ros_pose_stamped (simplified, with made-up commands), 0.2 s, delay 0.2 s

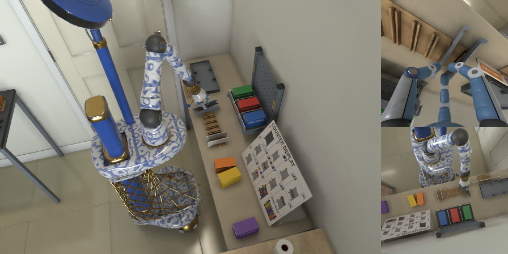R 399 196 873, 32 -2 -95, 7 100 1, 17, tips 0 -17 147, 14 8 146, -14 8 147. Base. Camera 56 -964 2217, 12 60 -79, 95 -29 -8
pose: {position: {x: 0.3995, y: 0.1961, z: 0.8735}, orientation: {x: 0.036, y: 0.986, z: -0.003, w: 0.165}}
gripper: {position: 0.0168}
thumb: {thumb_x: 0.0000, thumb_y: -0.0167, thumb_z: 0.1469}
index: {index_x: 0.0140, index_y: 0.0083, index_z: 0.1465}
middle: {middle_x: -0.0139, middle_y: 0.0084, middle_z: 0.1469}
base: {forward: 0.0000, left: 0.0000, turn_left: 0.000}

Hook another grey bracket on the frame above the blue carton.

pose: {position: {x: 0.4001, y: 0.1947, z: 0.8507}, orientation: {x: 0.037, y: 0.986, z: -0.001, w: 0.161}}
gripper: {position: 0.0173}
thumb: {thumb_x: 0.0000, thumb_y: -0.0170, thumb_z: 0.1470}
index: {index_x: 0.0139, index_y: 0.0080, index_z: 0.1468}
middle: {middle_x: -0.0141, middle_y: 0.0086, middle_z: 0.1470}
base: {forward: 0.0002, left: 0.0001, turn_left: 0.000}
